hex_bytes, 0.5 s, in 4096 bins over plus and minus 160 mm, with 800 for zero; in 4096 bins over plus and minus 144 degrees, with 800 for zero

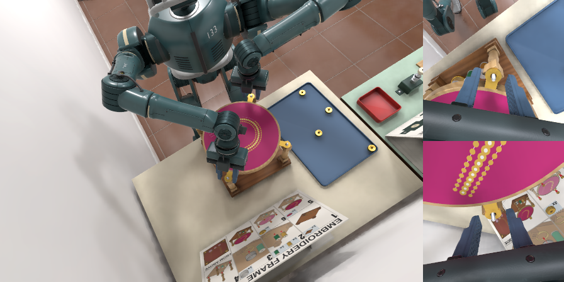R -97 782 206, -12 91 -40, 96 0 -29, 37. L -6 783 496, 0 100 0, 95 0 -30, 37. Base. Camera 982, -17 91 38, 98 18 0

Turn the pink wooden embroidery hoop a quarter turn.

9F55AE51476A87765C9D1567AAA6078017FE9C09D1800800800
